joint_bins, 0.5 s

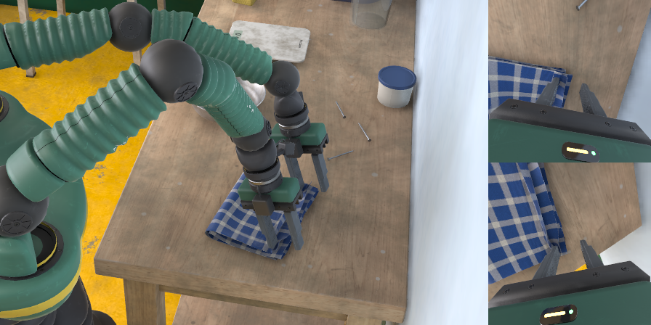R joints 5 49 20 101 -60 36 17, 560 -182 43, 22 -25 -94, 63 -70 33, 46. L joints -7 76 30 45 -24 47 -113, 689 -53 43, 22 -25 -94, 63 -70 33, 46. Torso joints 729. Camera -21 -1146 1206, 34 68 -65, 91 -42 4

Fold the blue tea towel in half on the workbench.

140 101 145 135 142 145 111 134 133 103 133 139 132 138 130 134 128
